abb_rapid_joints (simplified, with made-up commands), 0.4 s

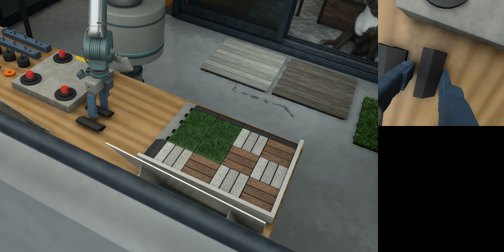R joints -44 52 99 0 30 -66, 433 391 17, -1 0 -100, -94 -33 1, 53. Torso joints 277. Base. Camera 993 1304 919, -55 -47 -68, -71 70 8
MoveAbsJ [-44.1,51.5,99.2,0.2,29.5,-65.5], v10, fine, tool0;
g_MoveTo 52.7;
Set_torso [276.6];
Set_base [0.0,0.0,0.0];

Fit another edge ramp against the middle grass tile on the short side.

MoveAbsJ [-44.0,51.6,99.0,0.2,29.8,-65.6], v10, fine, tool0;
g_MoveTo 11.7;
Set_base [0.2,0.1,0.0];
